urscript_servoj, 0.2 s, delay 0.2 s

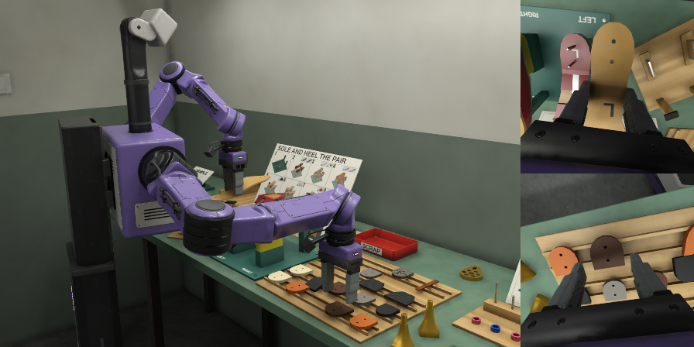R joints 135 99 40 112 -64 -105 36, 397 -467 64, 0 0 -100, -24 97 0, 66. L joints 141 29 58 128 -33 -77 109, 337 68 191, 0 0 -100, -16 99 0, 49. Torso joints 663. Base. Camera -201 -1442 621, 37 90 -23, 92 -39 -3
servoj([2.3550, 1.7201, 0.6902, 1.9600, -1.1246, -1.8396, 0.6338]) # right
rq_move(77) # right
servoj([2.4640, 0.5144, 1.0198, 2.2391, -0.5699, -1.3398, 1.8969]) # left
rq_move(122) # left
set_torso([0.663])
set_base([0.000, 0.000, 0.0000])

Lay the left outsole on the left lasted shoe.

servoj([2.3550, 1.7200, 0.6894, 1.9584, -1.1248, -1.8383, 0.6317]) # right
servoj([2.4427, 0.4680, 1.0337, 2.1919, -0.5610, -1.3355, 1.8891]) # left
rq_move(143) # left
set_base([0.000, 0.000, -0.0001])
